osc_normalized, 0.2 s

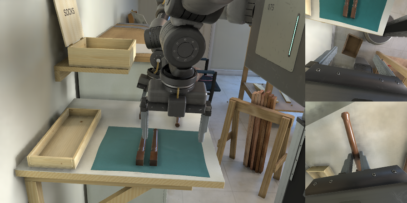R 466 -299 37, 25 -4 -97, -96 14 -26, 21. L 431 202 192, -2 -17 -99, -99 12 0, 110. Base. Camera 520 701 481, -8 -92 -39, -100 7 4

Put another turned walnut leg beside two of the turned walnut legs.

[-0.107, 0.139, 0.178, 0.000, 0.000, 0.000, 1.00, 0.000, 0.000, 0.000, 0.000, 0.000, 0.000, -1.00, 0.000, 0.000, 0.000]
